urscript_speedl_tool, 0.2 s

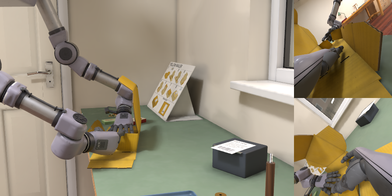R -131 305 1156, 1 7 100, 98 18 -2, 48, tips 18 3 126, 24 88 127, 5 44 72, -11 40 64, -27 38 58. L -118 416 1370, 1 97 -23, 2 23 97, 30, tips 56 -104 74, 30 -143 97, 5 -154 101, -20 -145 98, -44 -121 87. Base. Camera 1180, 0 16 99, 100 1 0

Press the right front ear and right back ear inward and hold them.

speedl(in_tool([-0.001, 0.008, -0.001, 0.00, 0.00, 0.04]), a=5) # right
rq_move(171) # right
set_thumb([0.000, 0.007, -0.002]) # right
set_index([-0.001, -0.006, 0.001]) # right
set_middle([0.000, 0.000, -0.012]) # right
set_ring([0.000, 0.000, -0.011]) # right
set_little([0.000, 0.000, -0.008]) # right
speedl(in_tool([0.000, 0.000, 0.000, 0.00, 0.00, 0.00]), a=5) # left
rq_move(215) # left
set_thumb([0.000, 0.000, 0.000]) # left
set_index([0.000, 0.000, 0.000]) # left
set_middle([0.000, 0.000, 0.000]) # left
set_ring([0.000, 0.000, 0.000]) # left
set_little([0.000, 0.000, 0.000]) # left
set_base([0.000, 0.000, 0.00])
